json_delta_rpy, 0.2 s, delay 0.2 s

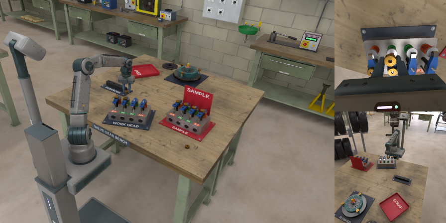R 592 98 1156, 0 0 -100, 43 -90 0, 28. Base. Camera -642 -957 2050, 73 41 -55, 53 -85 6

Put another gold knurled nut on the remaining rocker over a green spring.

{"arm": {"position": {"x": -8.2, "y": -29.3, "z": -2.9}, "rotation": {"roll": 0.1, "pitch": -0.2, "yaw": -0.5}, "grip": 0.15}}
